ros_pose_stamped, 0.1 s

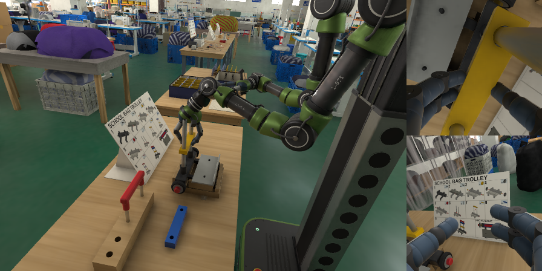R 472 -275 324, 90 40 -15, 38 -91 -14, 36, tips 0 -27 145, 12 26 147, -12 26 146. L 553 67 200, 2 1 -100, 95 31 2, 29, tips 0 26 145, 12 -17 146, -12 -25 146. Base. Camera 371 869 685, 13 -86 -49, -98 -19 7
right_pose: {position: {x: 0.4724, y: -0.2752, z: 0.3238}, orientation: {x: -0.751, y: -0.104, z: -0.627, w: 0.181}}
right_gripper: {position: 0.0355}
right_thumb: {thumb_x: 0.0000, thumb_y: -0.0267, thumb_z: 0.1450}
right_index: {index_x: 0.0115, index_y: 0.0260, index_z: 0.1469}
right_middle: {middle_x: -0.0115, middle_y: 0.0259, middle_z: 0.1463}
left_pose: {position: {x: 0.5532, y: 0.0666, z: 0.1998}, orientation: {x: 0.585, y: 0.811, z: 0.009, w: 0.006}}
left_gripper: {position: 0.0294}
left_thumb: {thumb_x: 0.0000, thumb_y: 0.0258, thumb_z: 0.1449}
left_index: {index_x: 0.0115, index_y: -0.0168, index_z: 0.1464}
left_middle: {middle_x: -0.0115, middle_y: -0.0246, middle_z: 0.1462}
base: {forward: 0.0000, left: 0.0000, turn_left: 0.000}

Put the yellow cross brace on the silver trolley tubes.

right_pose: {position: {x: 0.4725, y: -0.2753, z: 0.3237}, orientation: {x: -0.750, y: -0.104, z: -0.627, w: 0.181}}
right_gripper: {position: 0.0360}
right_index: {index_x: 0.0115, index_y: 0.0259, index_z: 0.1469}
right_middle: {middle_x: -0.0115, middle_y: 0.0263, middle_z: 0.1463}
left_pose: {position: {x: 0.5531, y: 0.0667, z: 0.1959}, orientation: {x: 0.585, y: 0.811, z: 0.009, w: 0.007}}
left_gripper: {position: 0.0150}
left_thumb: {thumb_x: 0.0000, thumb_y: 0.0156, thumb_z: 0.1419}
left_index: {index_x: 0.0115, index_y: -0.0065, index_z: 0.1425}
left_middle: {middle_x: -0.0115, middle_y: -0.0165, middle_z: 0.1443}
